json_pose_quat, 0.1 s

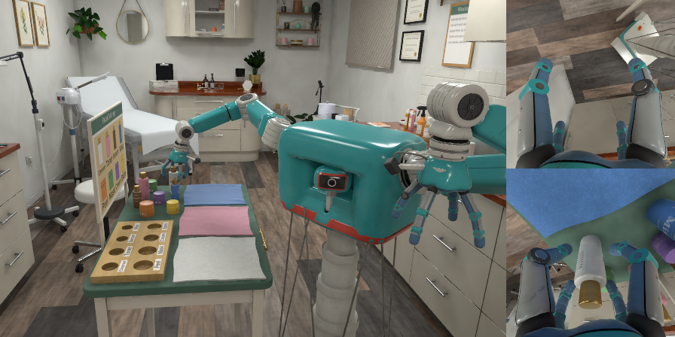R 206 -741 893, 13 -23 -97, 96 -22 18, 72, tips 0 -43 123, 43 0 123, 0 43 123, -43 0 123. L 373 443 1136, 0 -1 -100, 0 -100 1, 126, tips 0 73 123, 73 0 123, 0 -73 123, -73 0 123. Base. Camera 1033 704 1426, -64 -72 -29, -75 66 2
{"right": {"position": [0.206, -0.741, 0.893], "rotation": [0.130, 0.782, 0.610, -0.018], "gripper": 0.072, "thumb": [0.000, -0.043, 0.123], "index": [0.043, 0.000, 0.123], "middle": [0.000, 0.043, 0.123], "ring": [-0.043, 0.000, 0.123]}, "left": {"position": [0.373, 0.443, 1.136], "rotation": [0.004, 1.000, 0.000, 0.001], "gripper": 0.126, "thumb": [0.000, 0.073, 0.123], "index": [0.073, 0.000, 0.123], "middle": [0.000, -0.073, 0.123], "ring": [-0.073, 0.000, 0.123]}, "base": [0.000, 0.000, 0.000]}

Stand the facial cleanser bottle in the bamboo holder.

{"right": {"position": [0.207, -0.743, 0.885], "rotation": [0.131, 0.782, 0.610, -0.017], "thumb": [0.000, -0.042, 0.123]}}
